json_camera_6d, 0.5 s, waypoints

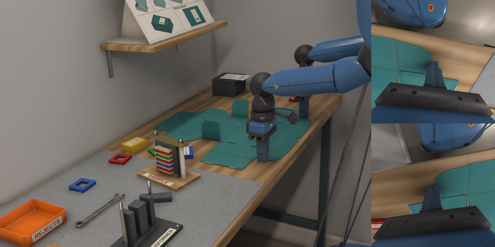R 434 -31 1632, 8 93 37, -52 35 -78, 0. L 230 102 1324, 6 94 35, -52 33 -79, 0. Base. Camera 595, -7 -93 -36
{"right": {"position": [0.434, -0.031, 1.632], "rotation": [0.853, 0.130, -0.506, -0.517, 0.352, -0.780], "gripper": 0.000}, "left": {"position": [0.230, 0.102, 1.324], "rotation": [0.851, 0.132, -0.508, -0.522, 0.325, -0.789], "gripper": 0.000}, "base": [0.000, 0.000, 0.000]}

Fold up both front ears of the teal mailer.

{"right": {"position": [0.427, -0.052, 1.618], "rotation": [0.853, 0.131, -0.505, -0.517, 0.339, -0.786], "gripper": 0.000}, "left": {"position": [0.228, 0.077, 1.320], "rotation": [0.852, 0.136, -0.506, -0.520, 0.345, -0.782], "gripper": 0.000}, "base": [0.000, 0.000, 0.000]}
